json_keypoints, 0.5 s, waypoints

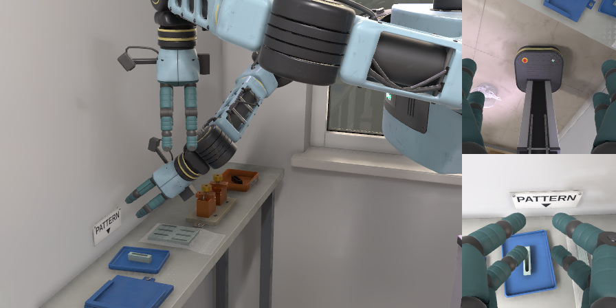R 571 -264 130, 69 -33 -65, -43 -90 0, 24, tips 19 -20 131, 19 20 131, -19 20 131, -19 -20 131. L 485 2 360, 0 0 -100, 0 -100 0, 112, tips 19 66 131, 19 -66 131, -19 -66 131, -19 66 131. Base. Camera 478 938 618, -8 -95 -30, -100 8 1
{"right": {"points": [488.0, -225.4, 207.8, 580.2, -244.8, 130.3, 561.7, -284.2, 130.3], "thumb": [18.9, -19.6, 131.4], "index": [18.6, 20.2, 131.3], "middle": [-18.6, 20.1, 130.9], "ring": [-18.6, -20.1, 131.1]}, "left": {"points": [485.0, 1.5, 479.5, 484.9, -64.1, 359.4, 484.9, 67.6, 359.6], "thumb": [18.6, 66.1, 131.0], "index": [18.6, -66.1, 131.0], "middle": [-18.6, -66.1, 131.0], "ring": [-18.6, 66.1, 131.0]}, "base": [0.0, 0.0, 0.000]}

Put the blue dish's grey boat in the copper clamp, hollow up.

{"right": {"points": [497.6, -206.9, 158.6, 590.4, -223.0, 81.1, 573.1, -263.3, 81.1], "thumb": [18.9, -19.3, 130.7], "index": [18.6, 19.5, 130.8], "middle": [-18.6, 19.8, 130.9], "ring": [-18.6, -20.4, 131.0]}, "left": {"points": [485.0, 1.7, 479.5, 484.8, -64.1, 359.5, 484.7, 67.6, 359.6]}, "base": [-0.1, 0.1, 0.000]}
